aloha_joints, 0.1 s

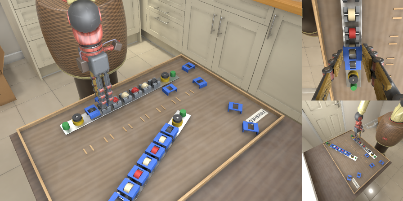R joints 36 18 45 95 1 23 67, 426 -283 73, 0 1 -100, 97 -23 -1, 44. Torso joints 367. Base. Camera 940 -641 599, -48 57 -67, 78 63 -2
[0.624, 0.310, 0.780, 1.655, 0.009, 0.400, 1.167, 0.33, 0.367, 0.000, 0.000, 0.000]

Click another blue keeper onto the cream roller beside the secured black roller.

[0.623, 0.319, 0.782, 1.649, 0.010, 0.396, 1.176, 0.26, 0.367, 0.000, 0.000, 0.000]
